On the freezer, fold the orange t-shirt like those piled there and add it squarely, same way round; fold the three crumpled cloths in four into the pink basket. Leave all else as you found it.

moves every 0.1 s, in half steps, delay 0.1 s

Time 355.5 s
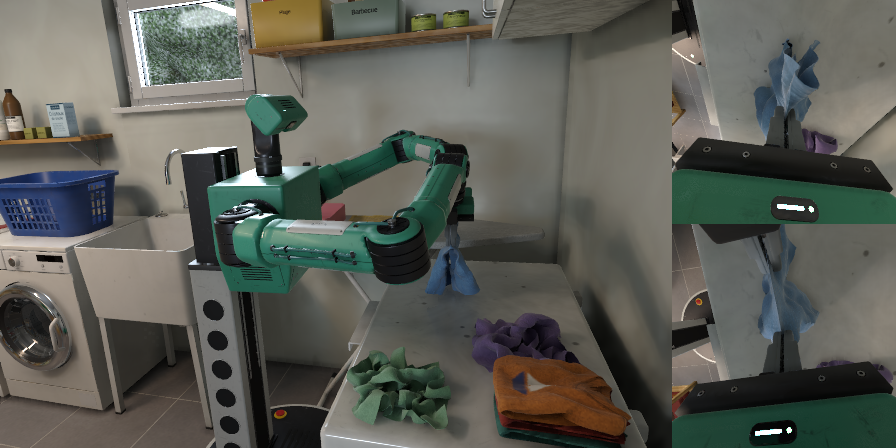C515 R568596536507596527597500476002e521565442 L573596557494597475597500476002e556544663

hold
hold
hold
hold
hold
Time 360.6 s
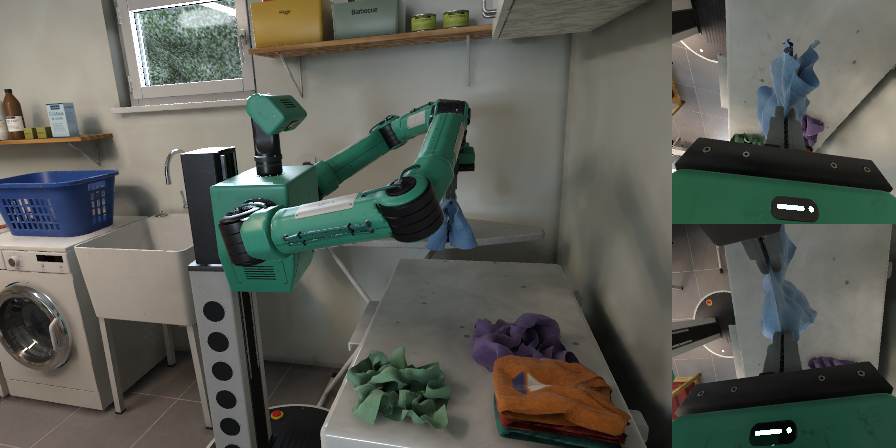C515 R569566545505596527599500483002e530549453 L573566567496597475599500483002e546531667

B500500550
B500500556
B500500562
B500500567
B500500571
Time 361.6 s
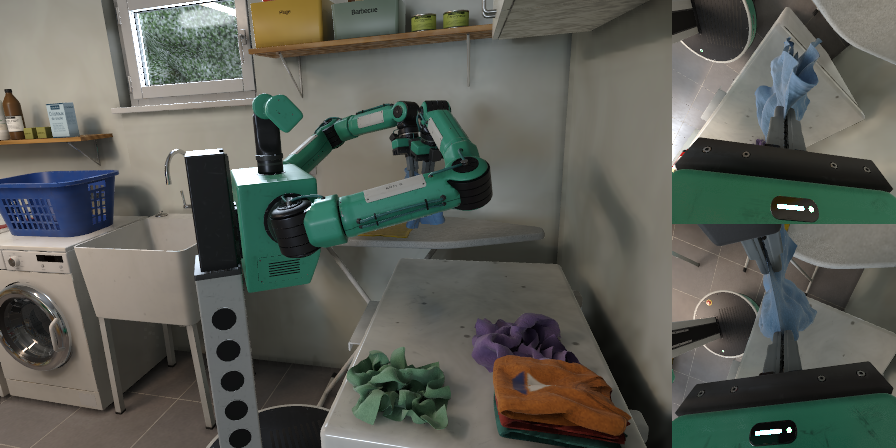C515 R564566607492596526596500529002e570549507 L558566628508597475596500529002e488531705

B500500588
B500500588
B500500588
B500500587
B500500587
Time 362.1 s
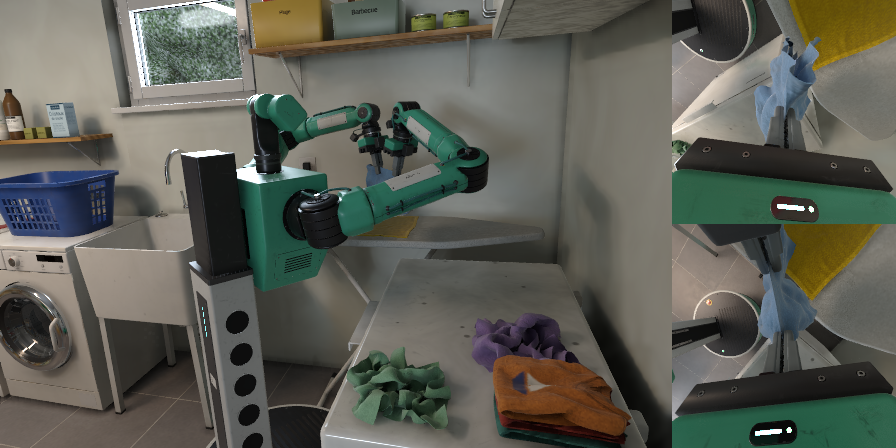C515 R544566644484596523582500558002e581549551 L532566662515597479582500558002e441531714

B500500585
B500500582
B500500579
B500500576
B500500572
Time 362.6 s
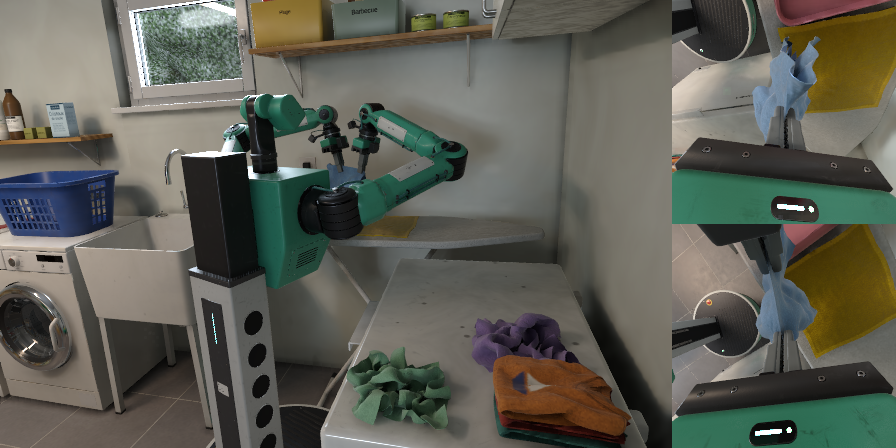C515 R515566673478596517561500580002e579549595 L498566686521597484561500580002e396531708

B500500567
B500500562
B500500557
B500500551
B500500545
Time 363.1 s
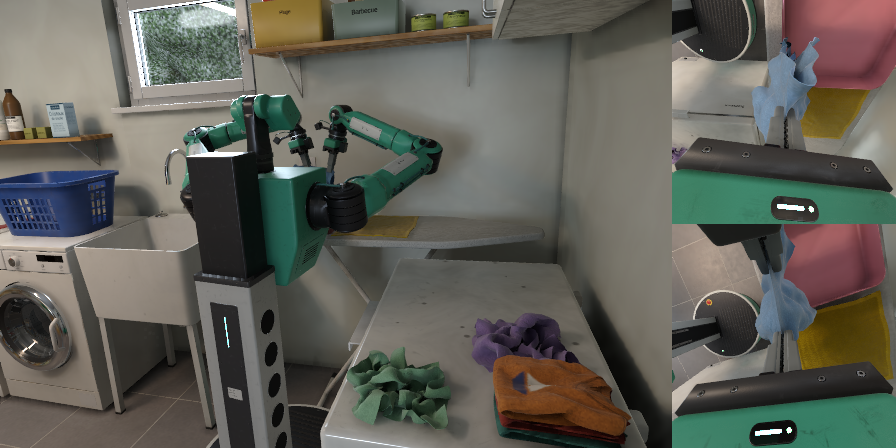C515 R487566688475596511540500592002e567549628 L467566697524597490540500592002e363531694

R503498497 B500500538
B500500532
B500500525
B500500518
B500500511
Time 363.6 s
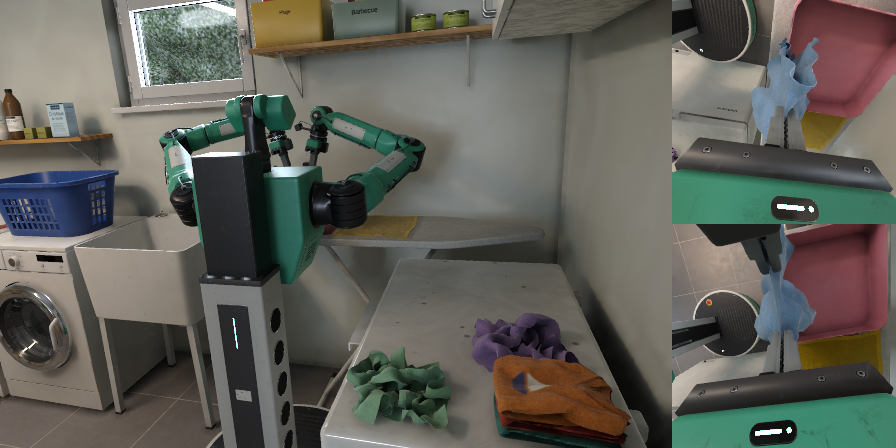C515 R470566694474596508527500596002e558549644 L449566700525597493527500596002e347531683

hold
hold
hold
hold
hold
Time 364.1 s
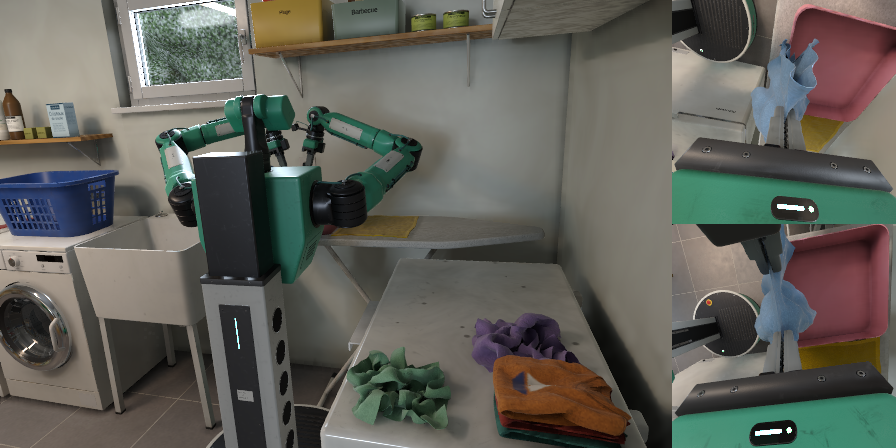C515 R468566694473596507525500597002e556549647 L447566700525597493525500597002e344531681

R511504525 L510504527
R523508557 L523508557
R531512574500502500500 L528512574500502500500
R531512574 L528512574e548508520
R528512568 L527510569e549506518
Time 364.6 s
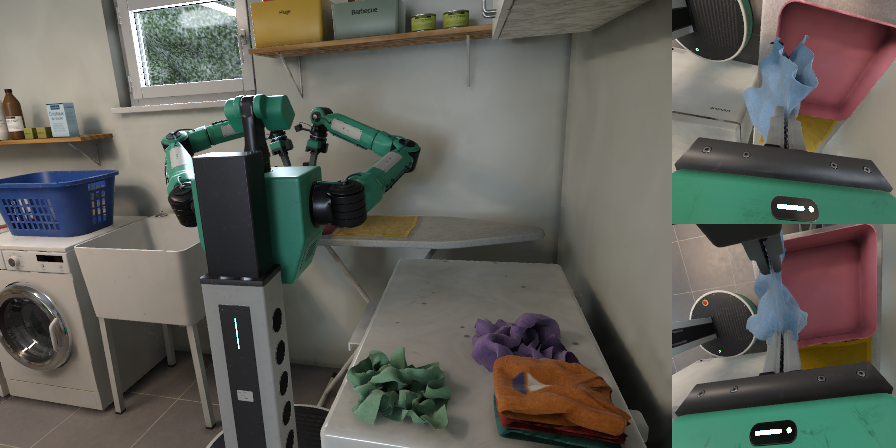C515 R472568704473596507526500597002e555550648 L451568710525597493526500596002e350533685

R528510568 L525508568e552508518
R530510569501502499500 L527508569e557512520
R528514571 L527512572501502501500e561512518
R525520568 L523518568
R523528562 L518526564
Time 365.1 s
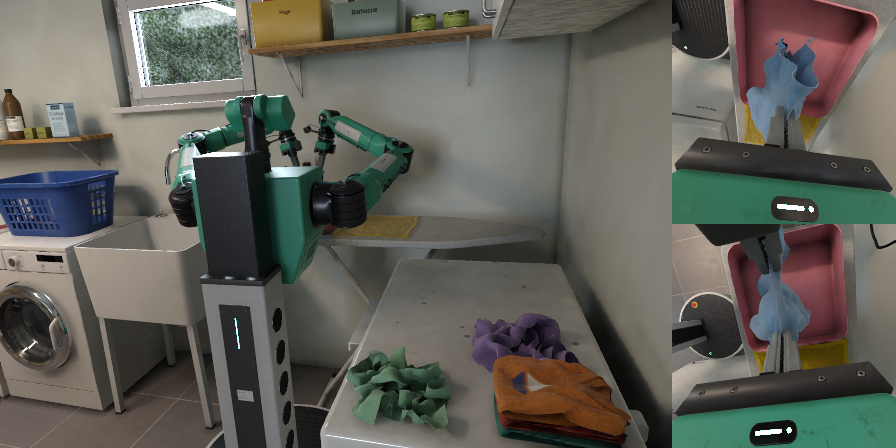C515 R479571723473596508527500596002e549551652 L458571729525597493527500596002e363535689

R520532559 L516530561
R518530561 L516530561
R518530561 L516528561
R520532557 L516530558e561522510
R516536538 L510534538e541520507
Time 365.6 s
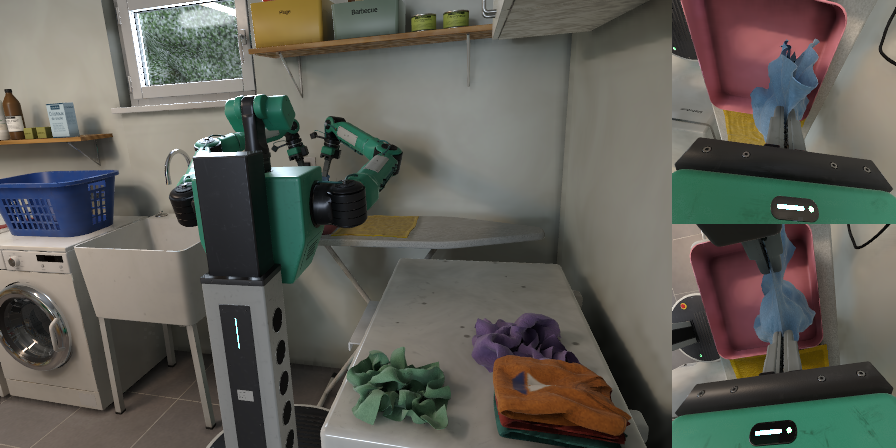C515 R483578739473596508527500596002e540554657 L463578745524597492528501596002e376541693

R510538518 L504534518e520520506
R504538507 L500534508e507524504
R503536503 L499534504e507520504
R501532493501500499500 L497530494501498499500
R499524482504500499500 L494524483504498499500
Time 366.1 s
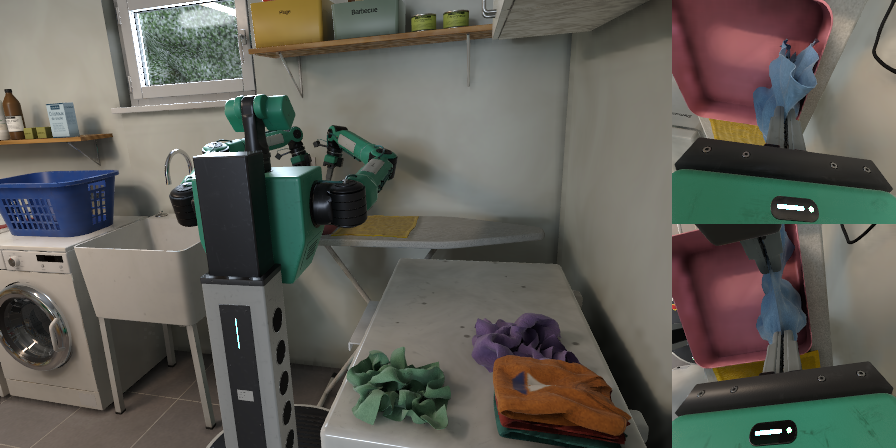C515 R485588746473596508527499596002e537559659 L465588752525597493528500596002e381546694

R496518473504500499500 L492520475506500497500
R494518472504500499500 L492518472506500500500
R493518470506500497500 L490518467506500500500
R494518466507500499500 L489518466507500499500
R492516463507500499500 L489516463506500497500
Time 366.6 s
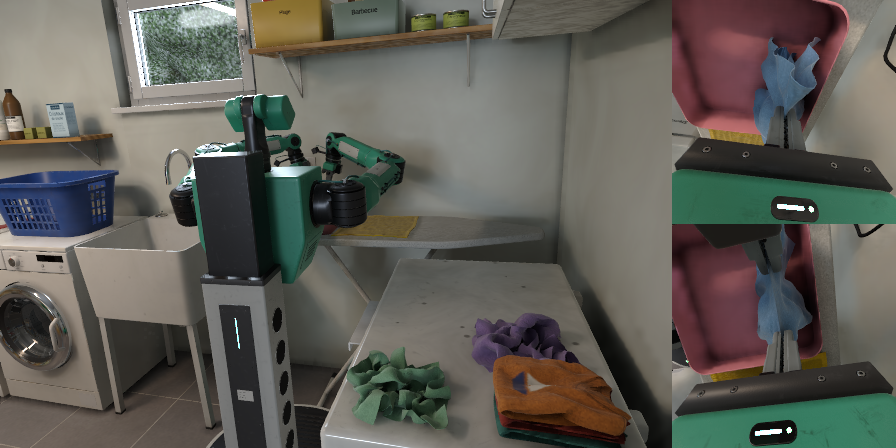C515 R484594740475596512527495596002e544562656 L463594746526597497527496596002e372548694

R493518462507500499500 L490516462506500497500
R492520463507500499500 L489520463507500499500
R492522466507500499500 L490524465508500497500e469500494
R493524467507500496500 L489524466508500497500
R492524466507498496500 L489522466507500499500
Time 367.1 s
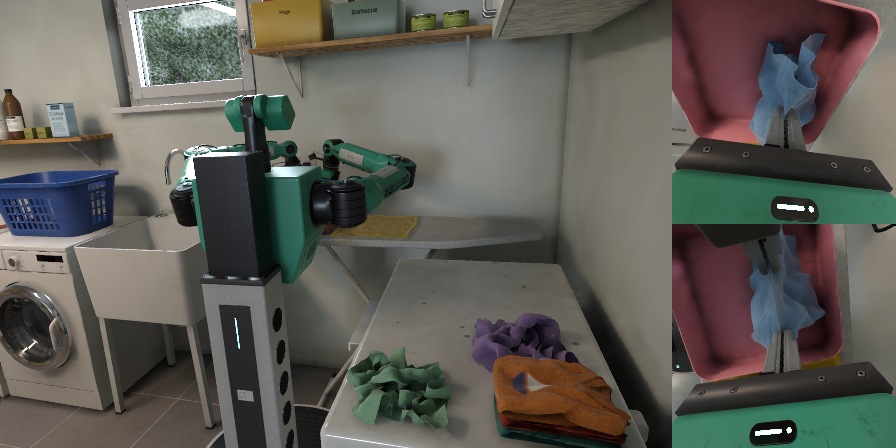C515 R481600732476595518527488595002e553566652 L461600738528596503527489596002e362548693

R492524466507500499500 L489524466507500499500
R493524467507500499500 L492522469507500499500
R496514479 L494514477504500499500
hold
hold
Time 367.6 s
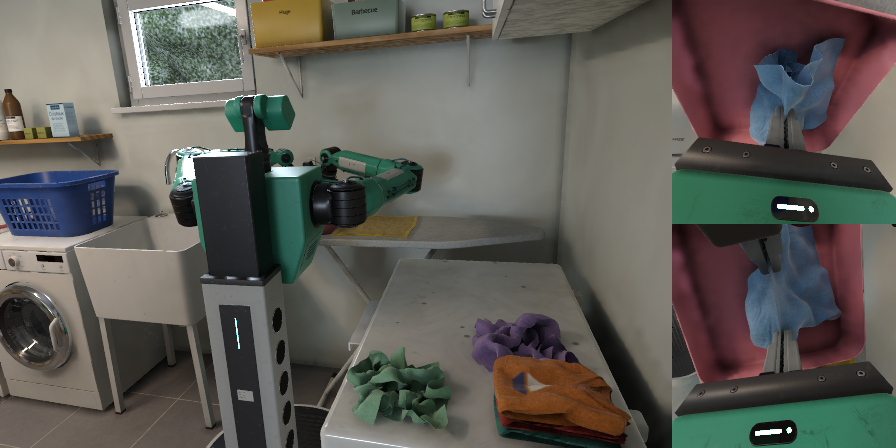C515 R479606724478595524527482595002e558569649 L459606731529595509527483595002e355549692

hold
hold
hold
R499506484503500500500 L496506484503500500500
R494514472504500499500 L493514473504500499500
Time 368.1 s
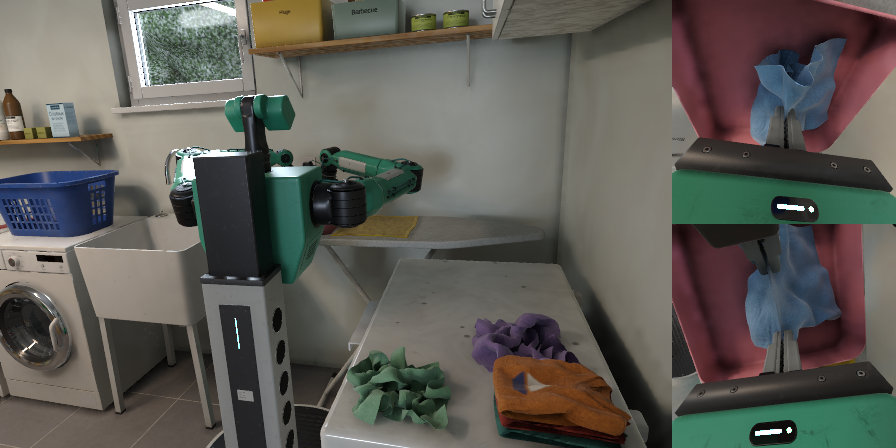C515 R479606724478595524527482595002e558569649 L459606730530595509527483595002e355549691

R492518466504500499500 L490518467506500497500
R493518467504500499500 L490518467507500499500
R493520467504500499500 L490518467
R493520467504500499500 L490518467504498499500e487500496
R493522467507500499500 L490524467504498499500
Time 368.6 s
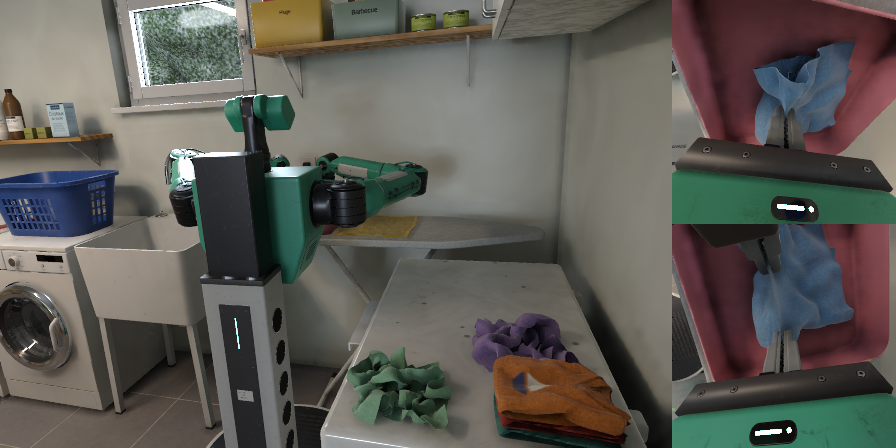C515 R477612716479594528527478594002e562572646 L456611722531594513527478594002e350551690

R493526467507500499500 L492528466507500499500
R493532467507500499500 L492532466507500499500
R492532469506500497500 L492532469507500499500
R493528473506500497500 L493528476
R496522479 L494522480504500499500
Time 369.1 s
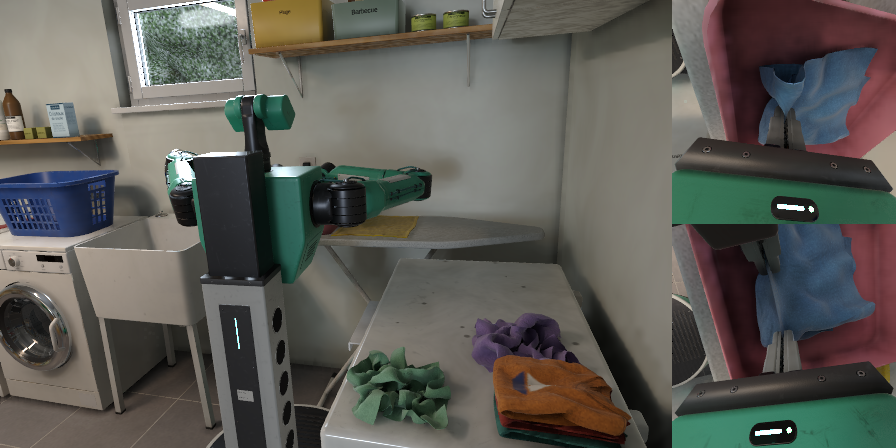C515 R475619709481592533526472592002e565575644 L454619715532593518526473593002e346552689

R496522482503500500500 L496520482
R496520482 L496520482503500500500
R496518484 L496518484
R497514489 L496516487e504504501
R499510493 L497510492
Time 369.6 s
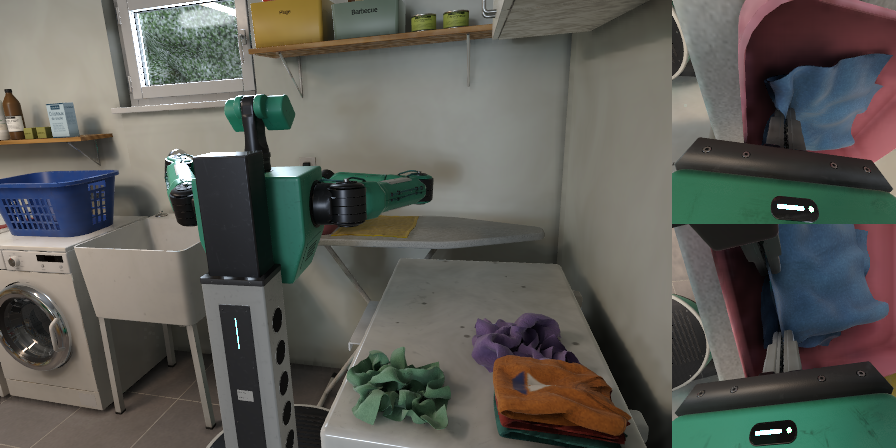C515 R474625705481592535526471592002e566578642 L453625711533592520526471592002e344555689

R501504496
hold
hold
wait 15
L500500503500500500511
L500498506500500500525
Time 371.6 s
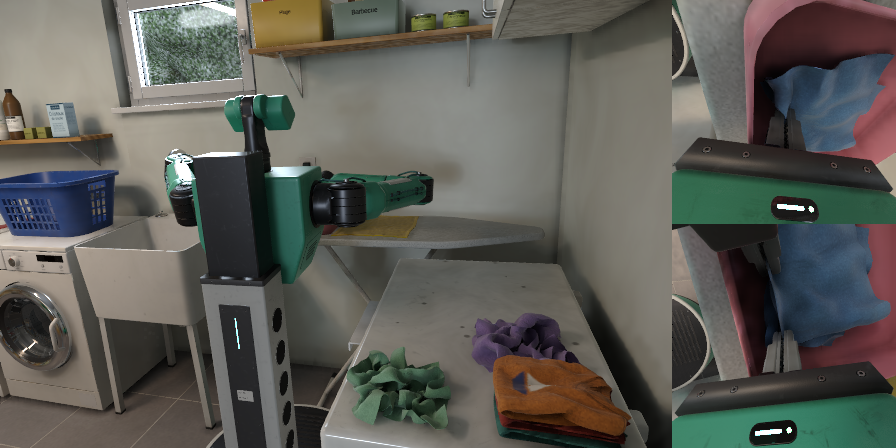C515 R474625704481592535526471592002e566579642 L453625710533592520526471592002e344554689

L501496507
L503492506500500500503
L503476506
L501458504500500500503
L501448504
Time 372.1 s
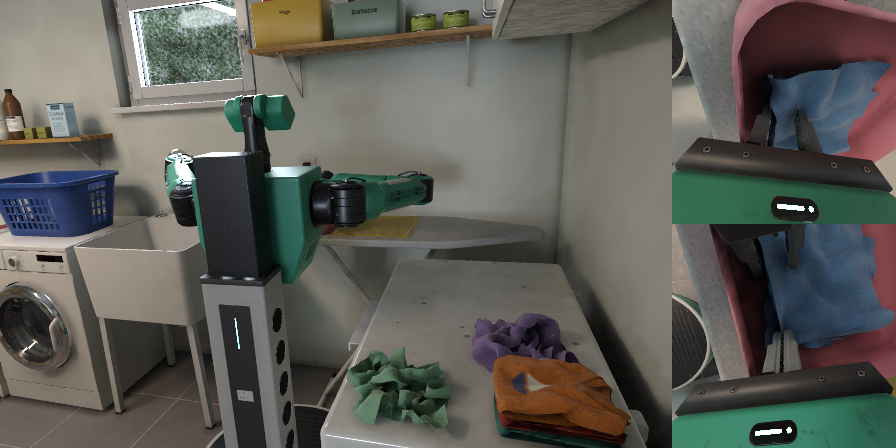C515 R474625704481592535526471592002e566579642 L453624712533592520526471592030e344554689

L500450508500500503505
L489462528493498513500
L477474548484498524506e537476508
L470478558482498530500e548476511
L470480558480498531506e552482513
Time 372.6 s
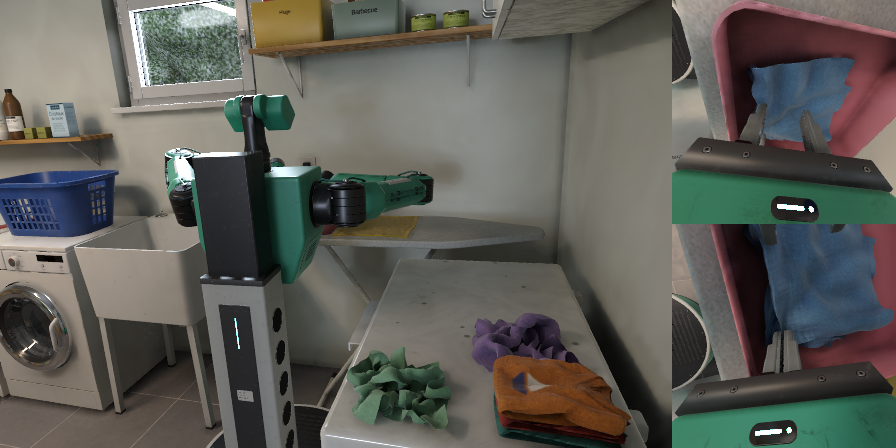C515 R474625704481592535526471592002e566579642 L451613718525596515527478594044e347548689

L469478557480496531500
L472478554483496528500
L480486534490498518500
L492494511496500507500
hold
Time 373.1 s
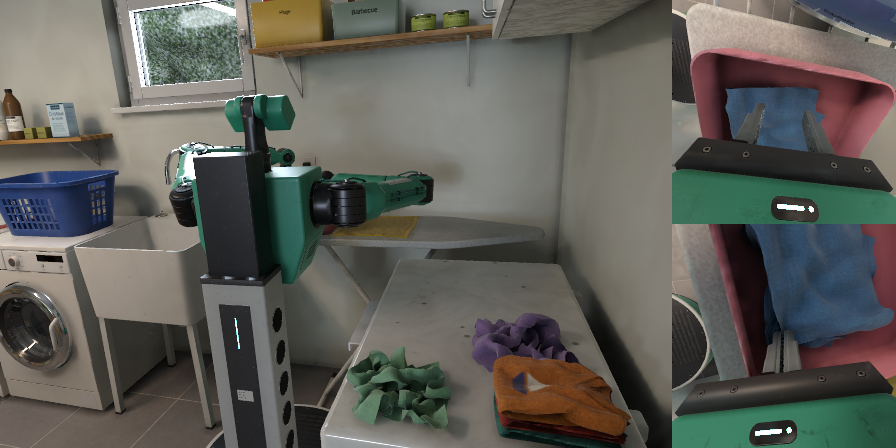C515 R474626704481592535526471592002e566579642 L444608732501600500528500596050e359545691

L500498497
L501504499
L504528507500494500500
L507554516500488500500
L508570520500486500500e524532513
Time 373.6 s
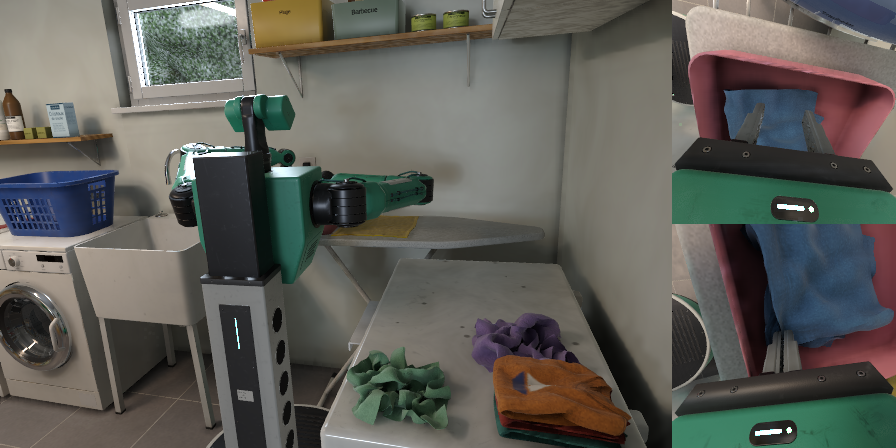C515 R474626704481592535526470592002e566579642 L444611733500600500527500596050e360546692

L508568520503486500500
L506550511
L501532501
L500524497500500500500
L500522497
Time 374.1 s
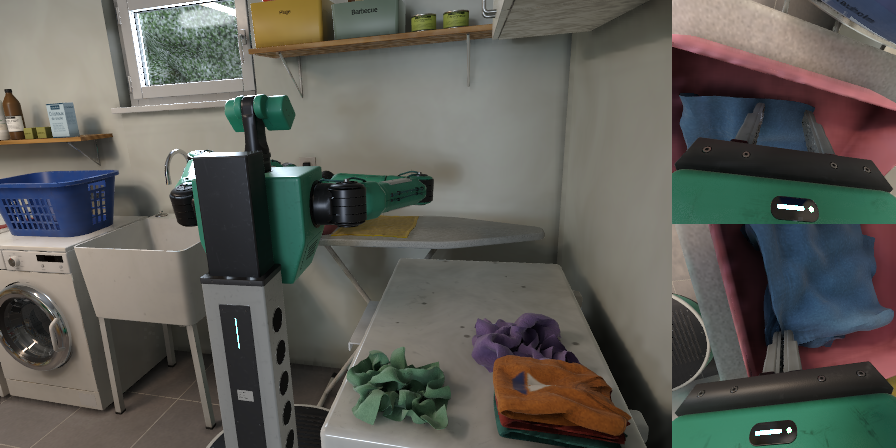C515 R474626704481592535526471592002e566579642 L446625737500600500518500598050e364553694

hold
L499504499
L499504499
hold
L500504497500500500493
L499504496
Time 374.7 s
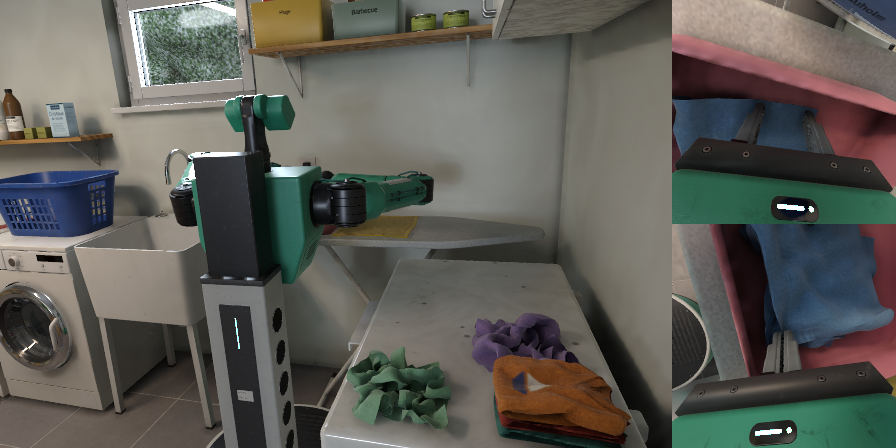C515 R474626704481592535526470592002e566579642 L446628737500600500518500598050e364555695

L499504493500500500490
L497504492
L499504490501500501494
L499504490
L497504492500500500494
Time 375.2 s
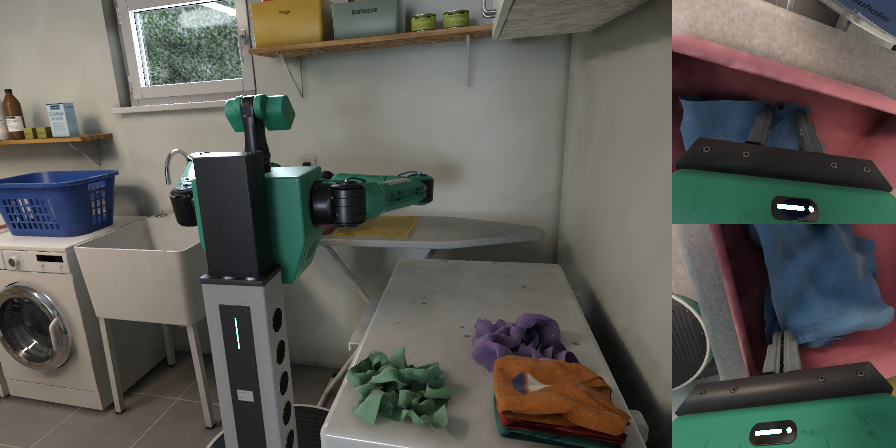C515 R474626704481592535526471592002e566579642 L446628736500600500518500598031e363554694

L496504490
L497504492500500500493
L499504490
L497504492500500500494
L496504490
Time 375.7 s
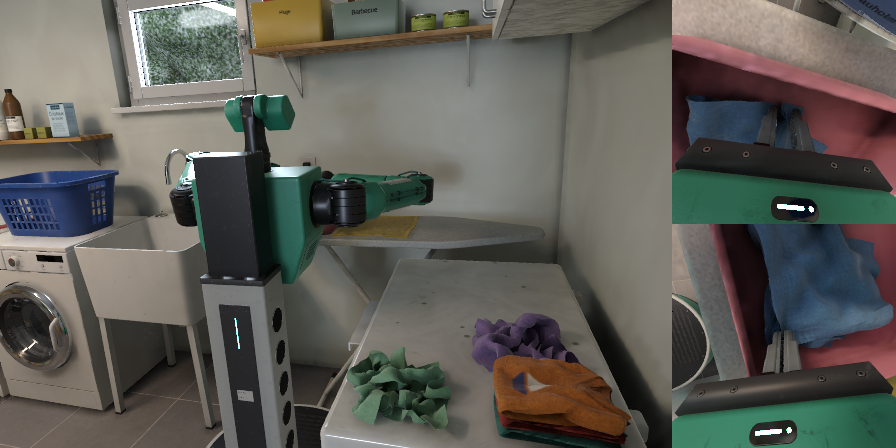C515 R474626704481592535526471592002e566579642 L445628734500600500518500598018e362554694

L497504492500500500495
L499504490
L499504490500500500495
L497504492499500501495e506494500
L499504493499500501495e507498501
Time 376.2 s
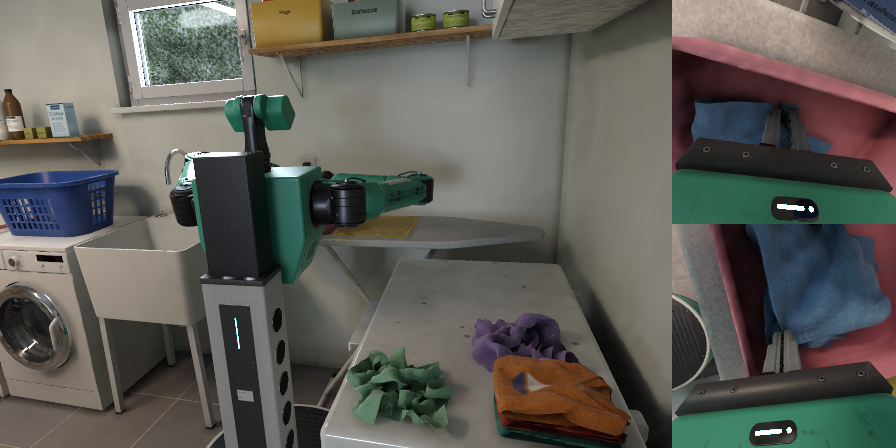C515 R474626704481592535526471592002e566579642 L445628732501600500517500598010e361554694

L499504496501500501495
hold
hold
hold
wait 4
L500494497
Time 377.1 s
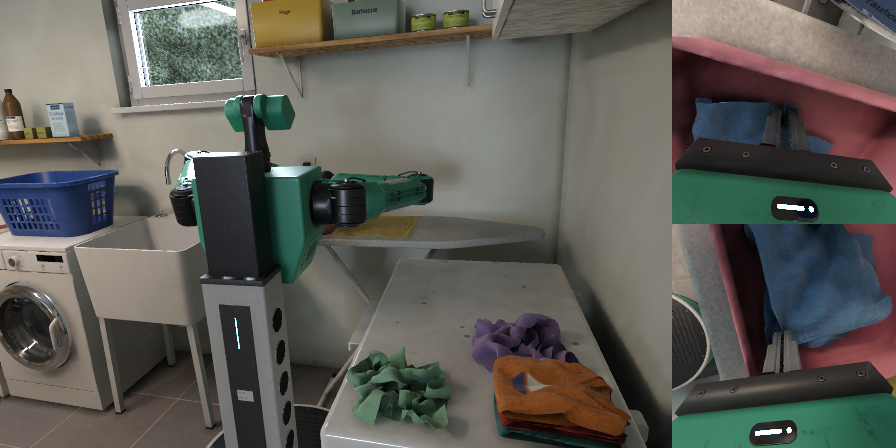C515 R474626704481592535526471592002e566579642 L445628732500600501517499598009e361553694

L500482497
L500474497
L500470497
L503470497
L503472497
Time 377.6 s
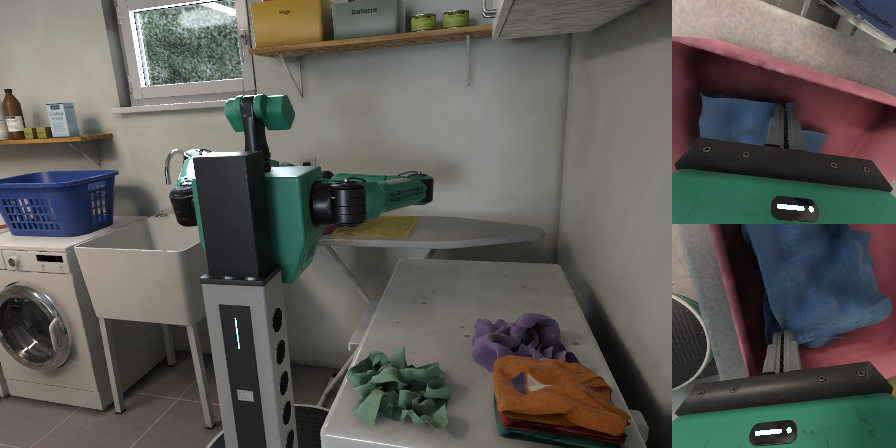C515 R474626704481592535526471592002e566579642 L445623732500600500517500598002e361551693

L501480499
hold
hold
L500500497
hold
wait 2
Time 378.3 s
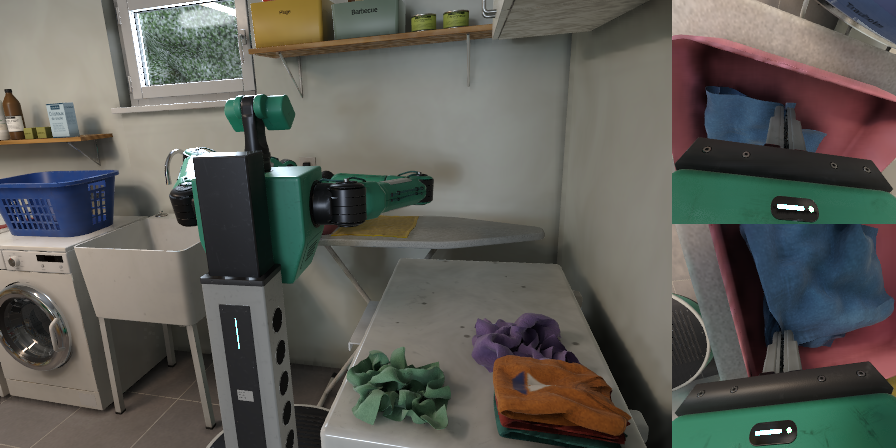C515 R474626704481592535526471592002e566579642 L445620732500600500517500598002e361550693

R501500501500500500512
R501498504500500500526
R501496507
R500490506 L500496497
R501474504 L501490499
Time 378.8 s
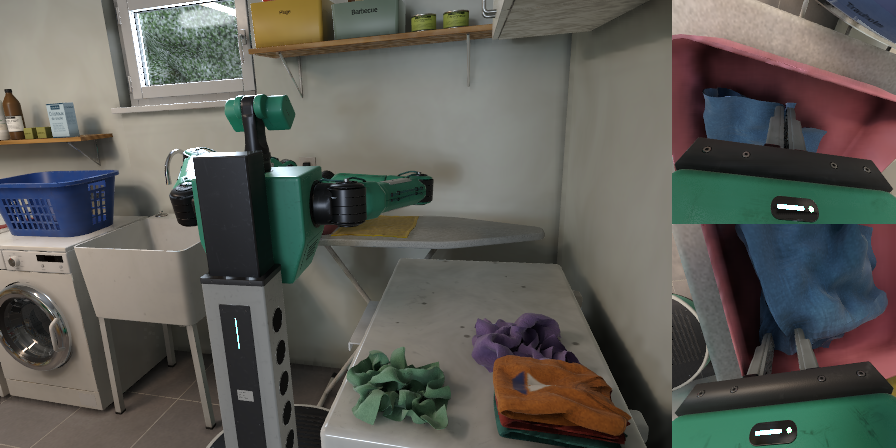C515 R474625705481592535526471592028e566579642 L445620732500600500517500598002e361550693

R501458504501500499505 L503484497
R501448504 L503480497
R504446504500500500500 L503478497e507488499
R520444492500498506500 L506462497503500497500e504480496
R537440480501498510500e541480465 L511444497506502494500e499476493
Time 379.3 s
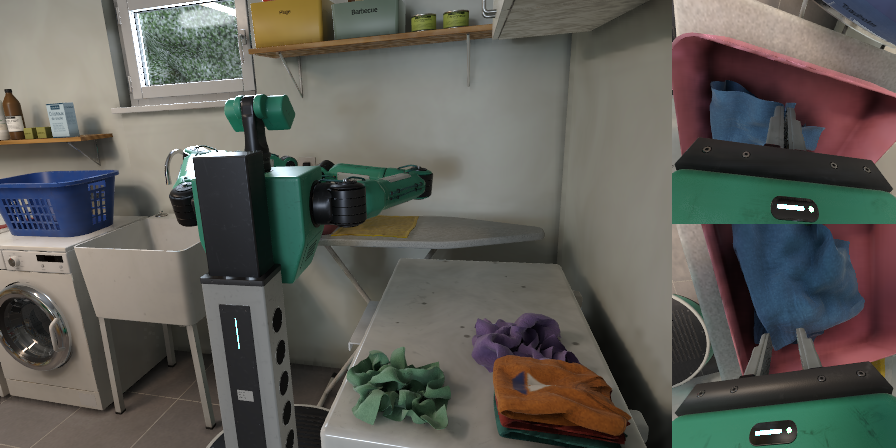C515 R475614707481592535526470592033e566574643 L446616732500600501517499598002e361548693

R548440472501498513500e552484453 L514434494507502493500e496478493
R548438472503498514500e550486451 L513432493508500494500e497474492
R548440472501498513500 L510434496508500494500e497474492
R547440473501498513500 L510436499508502494500e500474492
R547438473501498513500 L508436497508502494500
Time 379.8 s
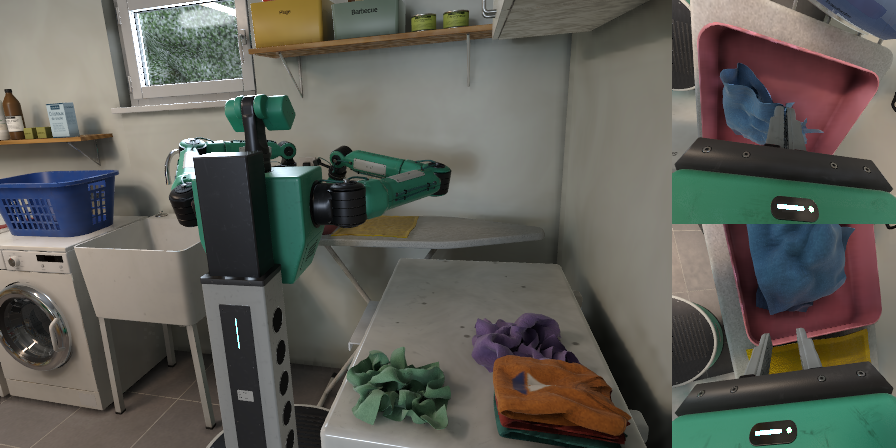C515 R487599700470588536528472592033e578569631 L449599731506600507518492598002e360541690

R545440472501496513500 L510434496508500492500
R540448475500496511500 L511428492508500492500
R534460480500498511500 L511424489510500493500e500470489
R528466483500498511500 L511424489510502493500e501468487
R528466483501498510500 L511422489510502493500e501470487
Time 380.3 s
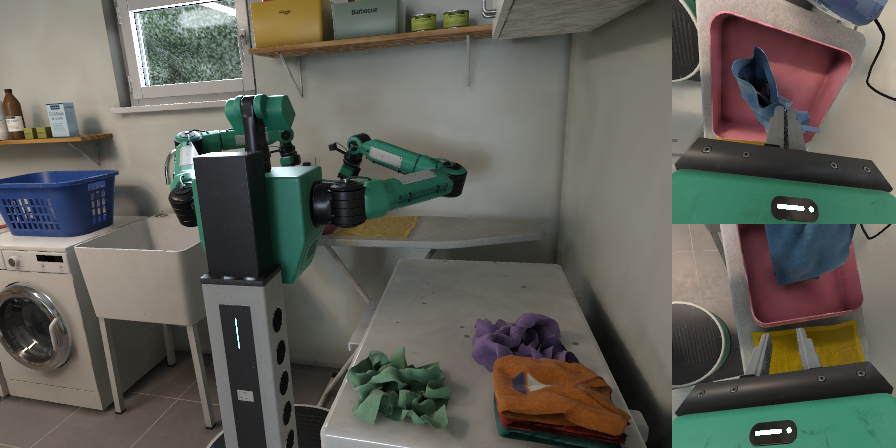C515 R498586694459584536528475592033e587568619 L452581729512598516518482597002e358534687

R530466482501498510500 L511422489508502492500e501472487
R530466482501498510500 L511422489508500492500e503470486
R530466482501498510500 L511422489510500493500
R530464482501498510500 L511422489510500493500
R530464482500500511500 L510424487510502493500
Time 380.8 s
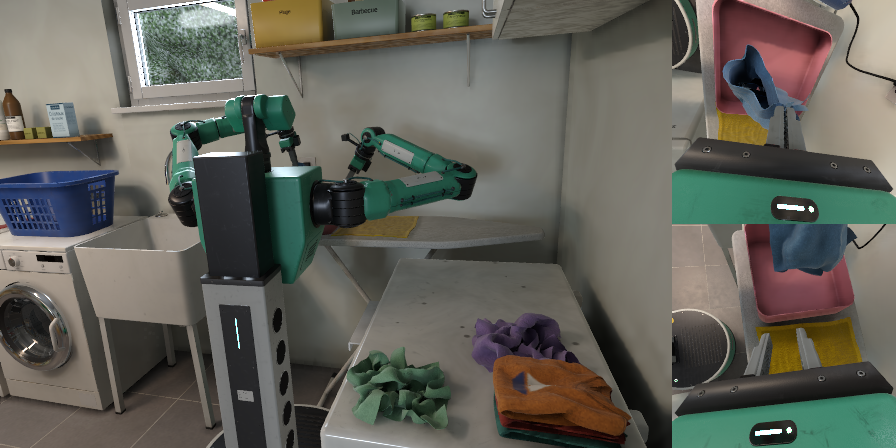C515 R505577690451580536529476593033e592568610 L455561727519595523518473595002e358525683

R525468483500498511500 L510422487510502493500e506472486
R518476487500498508500 L503422483510502493500e501470482
R508484494500498506500 L497420477511500492500e493472479
R503488497501500504500 L492420475510500490500e489474480
R500488497501500504500 L492420475510502490500e490474482
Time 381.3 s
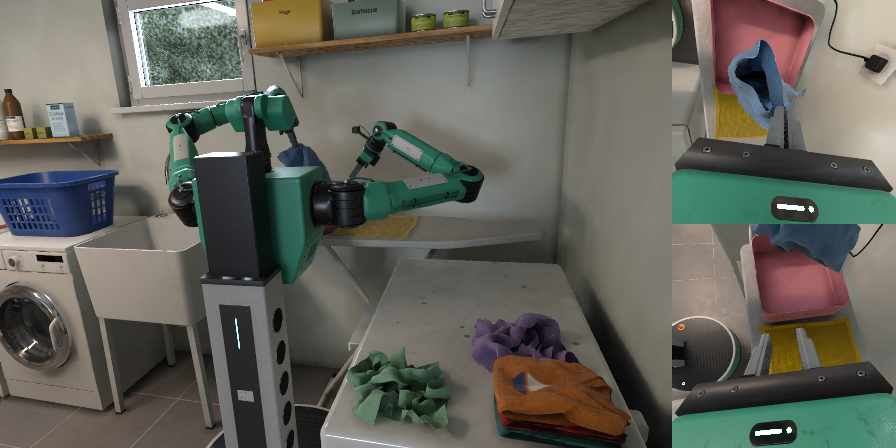C515 R511571687444575535530478593033e595569604 L457541723525591532516464592002e357518678

R501490496501500504500 L493420476511502492500e492476480
R503490497500498506500 L493420476511500492500e494476480
R504488499500498506500 L493420476511500492500e496476479
R504488499500500506500 L492418475511502492500e496476479
R503490497501500504500 L492420475511502492500e497478480
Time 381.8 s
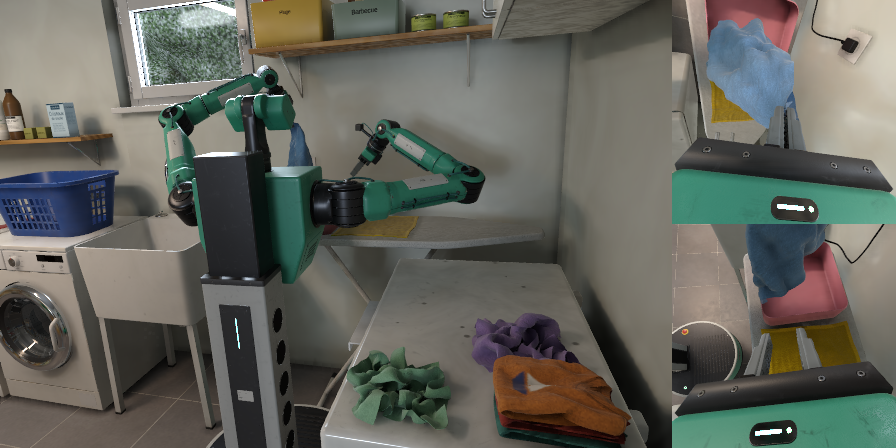C515 R512569687441572535530479593033e596569602 L455521716533586540514454588002e354510672

R501490496501500504500 L492426477508500492500e499480482
R500492497 L496452484506500494500
L497482494
hold
hold
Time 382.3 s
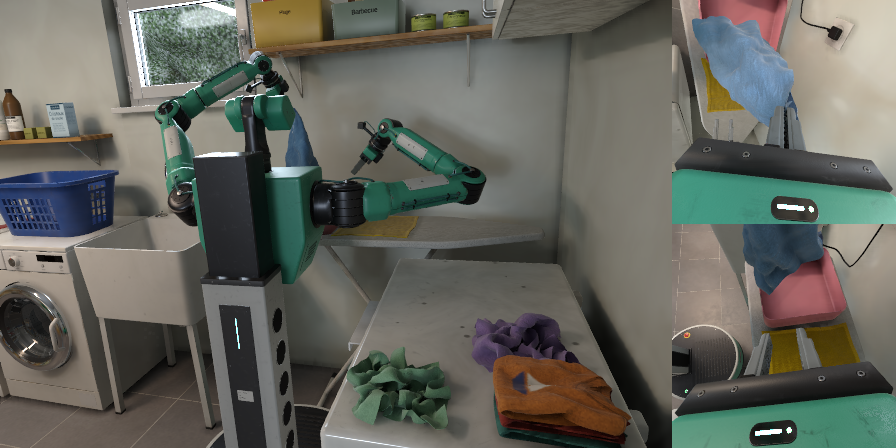C515 R513567687439571536531479593033e596570601 L455508713537582544512449585002e353506668

hold
hold
L496498496
L494498497
L494498497
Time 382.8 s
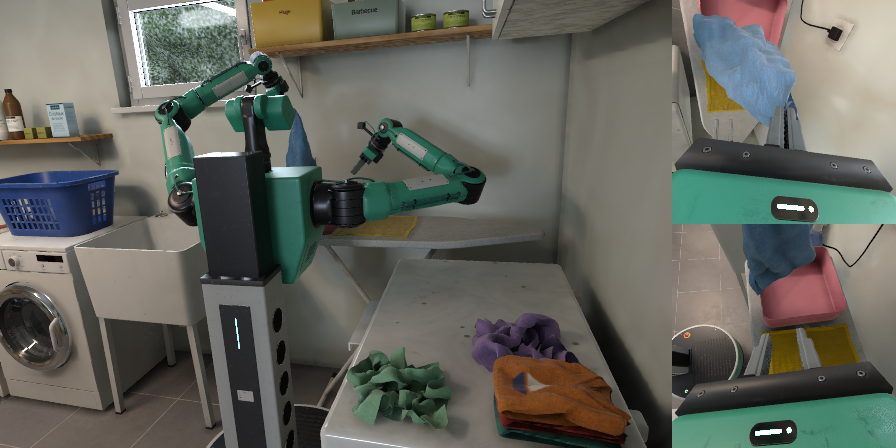C515 R512567687439571536531479593033e596570601 L454509713537582544512449585002e353506668

hold
hold
hold
hold
hold
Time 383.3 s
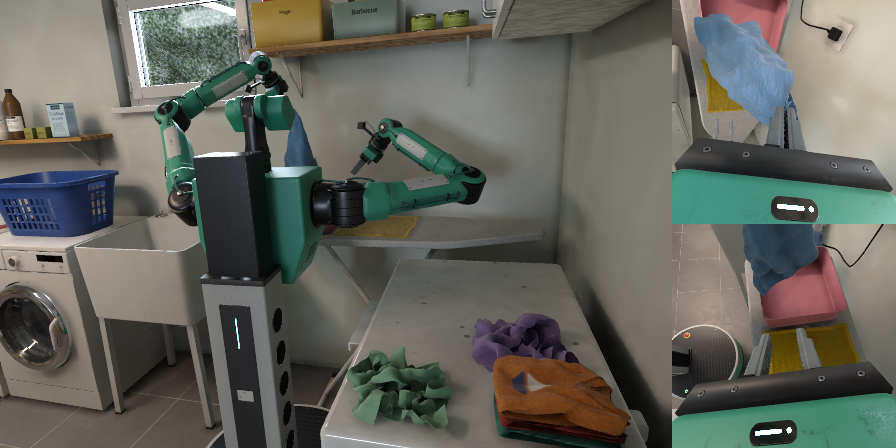C515 R513567687439571536531479593033e596570601 L454508713537582544512449585002e353506668

hold
hold
hold
hold
hold
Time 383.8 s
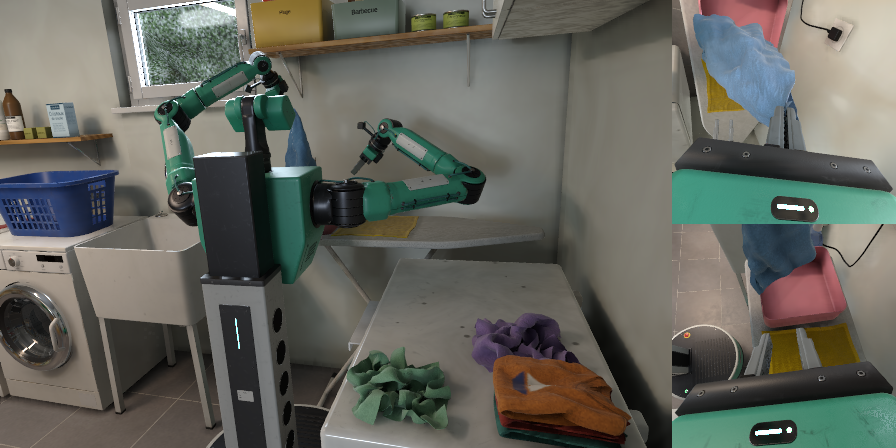C515 R512567687439571536531479593033e596570601 L454508713537582544512449585002e353506668

hold
hold
hold
hold
hold
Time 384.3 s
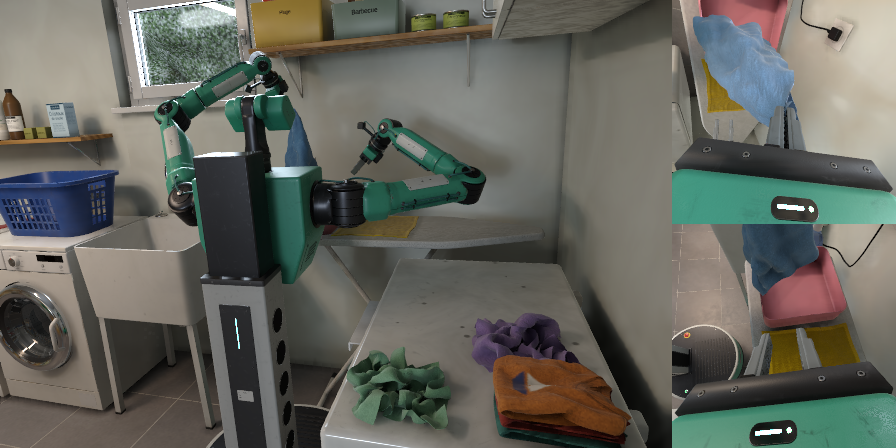C515 R512567687439571536531479593033e596570601 L454508713537582544512449585002e353506668

hold
hold
hold
hold
hold
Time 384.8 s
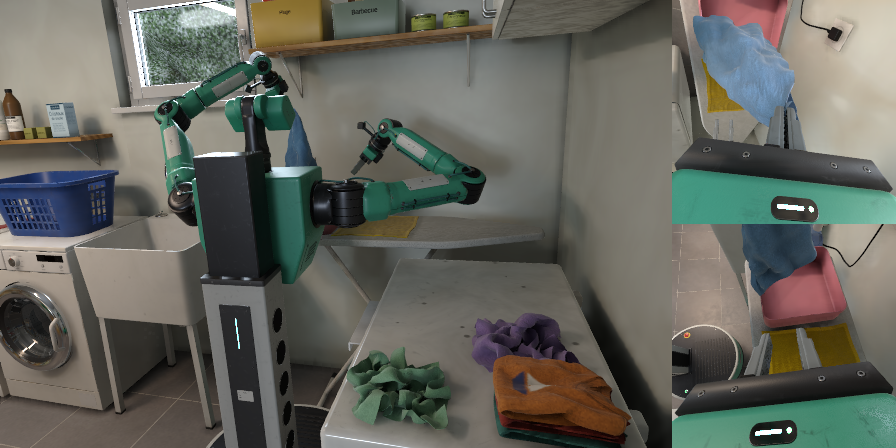C515 R512567687439571536531479593033e596570601 L454508713537582544512449585002e353506668

hold
hold
hold
hold
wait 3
B500500498
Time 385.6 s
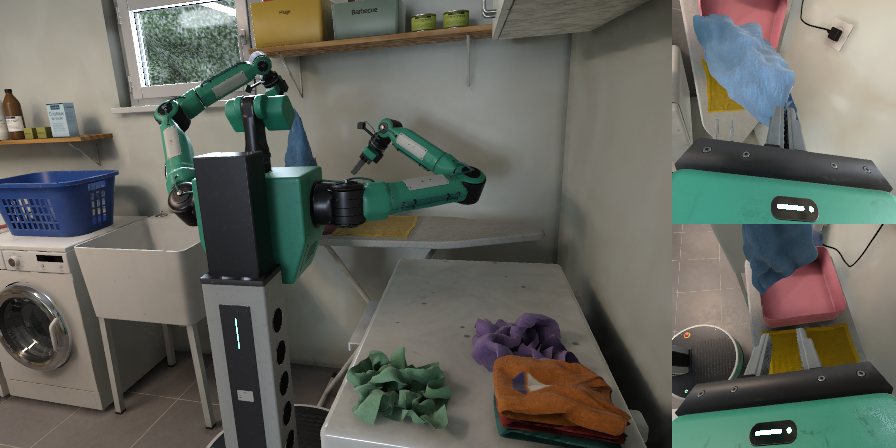C515 R512567687439571536531479593033e596570601 L454508713537582544512449585002e353506668

B500500493
B500500485
B500500478
B500500471
B500500464
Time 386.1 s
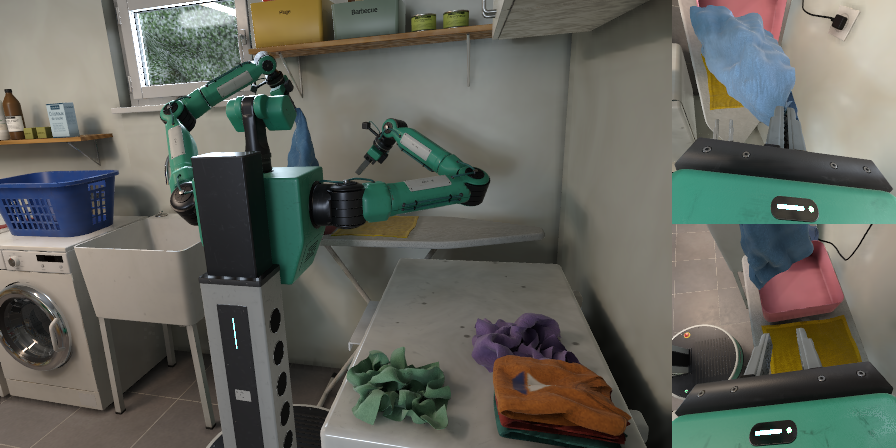C515 R518567683441571539535480591033e597570595 L461508712539582542516449584002e357506671

B500500457
B500500451
B500500445
B500500439
B500500434
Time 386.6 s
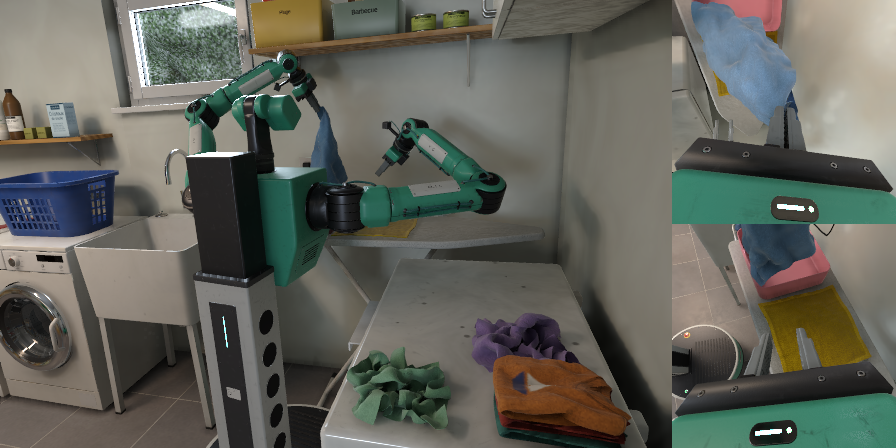C515 R538567667448571548550479584033e600570569 L486509706546582535531449580002e375506683

B500500430
B500500426
L497498497 B500500422
B500500418
B500500416
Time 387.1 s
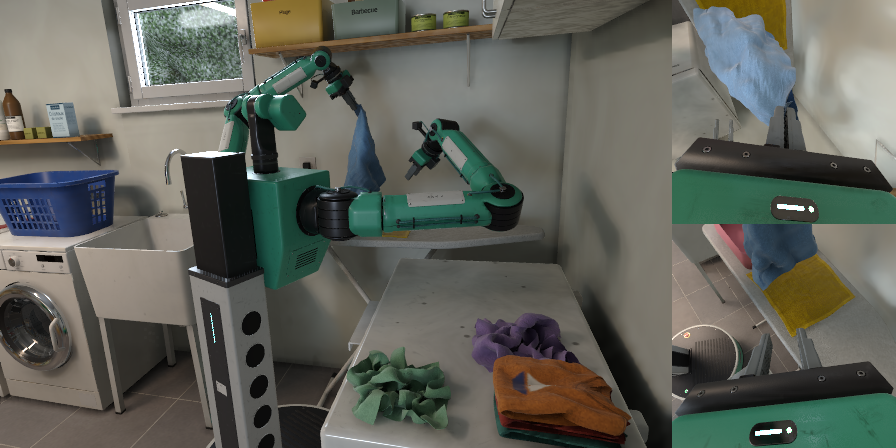C515 R561567637463571560571480568033e596570527 L522509688553582522551449569002e408506695

B500500414
B500500413
B500500412
B500500412
B500500413
